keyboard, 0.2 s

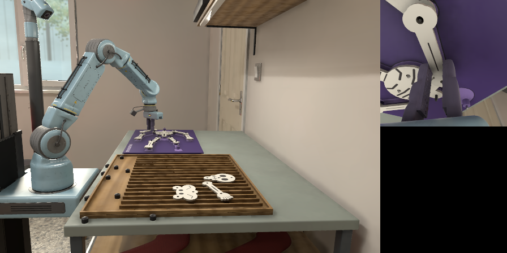R -200 271 1442, 0 100 0, -77 0 64, 15. Base. Camera 1173, 0 18 98, 100 -2 0

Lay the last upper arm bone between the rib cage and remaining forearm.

> d1 f4 x4
